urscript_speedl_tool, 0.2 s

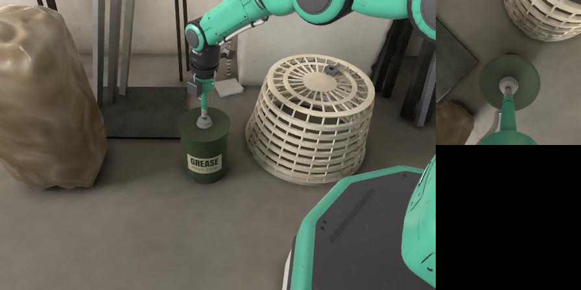R -33 610 662, -2 100 3, 80 4 -60, 40. Camera 796, 1 73 69, 100 -1 0

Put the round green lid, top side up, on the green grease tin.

speedl(in_tool([0.003, -0.003, -0.033, 0.00, 0.00, 0.00]), a=5)
rq_move(0)
